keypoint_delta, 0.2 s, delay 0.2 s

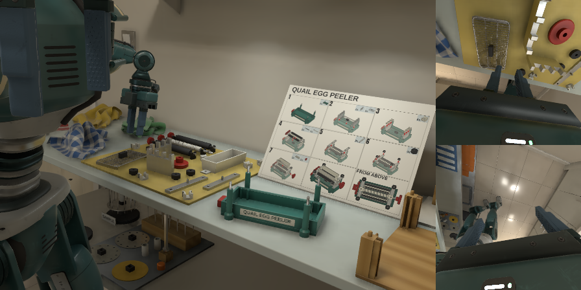R -123 61 358, 0 100 0, -16 0 -99, 110. L -237 336 1253, -11 98 -15, 81 0 -59, 30. Base. Camera 1304, 1 28 96, 100 -4 0

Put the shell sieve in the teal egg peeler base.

R500500500 L452533535504499500500498493 B500500500
